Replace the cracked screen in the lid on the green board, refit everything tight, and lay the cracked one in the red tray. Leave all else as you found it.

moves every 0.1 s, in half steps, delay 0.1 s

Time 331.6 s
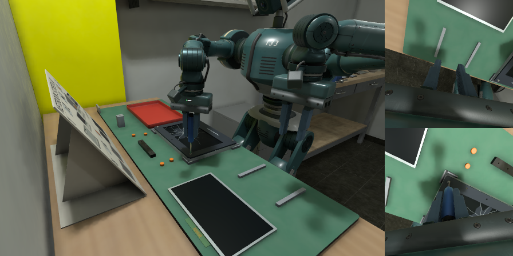C524 R503575400502600500405502530017e508517475 L558555364501600499435501576030e633508369

R502490500500506500500
R500488500500542500500e502484500
R500492500500582500500
R500498500500600500500
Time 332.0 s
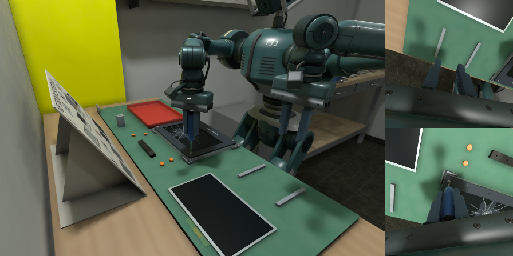C524 R504574400502600500414501550017e507515475 L558556364501600499435501576030e633508369

R500502500500604500500
R500500500500604500500
R500500500498606500500
R500500500498604500500
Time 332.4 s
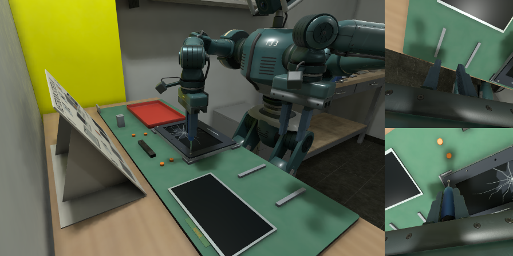C524 R504574400502600500474500597017e508515475 L558556364501600499435501576030e633508369

R500500500500604500500
R500500500500604500500
R500500500500604500500
R500500500500606500500
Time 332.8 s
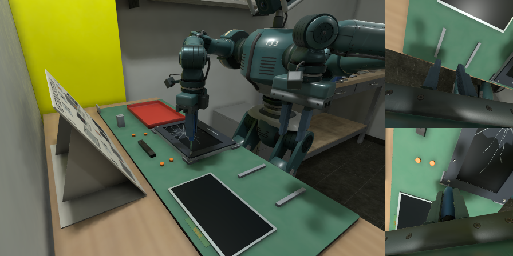C524 R504574400501600500550499587017e508514475 L558556364501600499435501576030e633508369

R500500500500606500500
R500500500500604500500
R500500500500604500500
R500500500500604500500
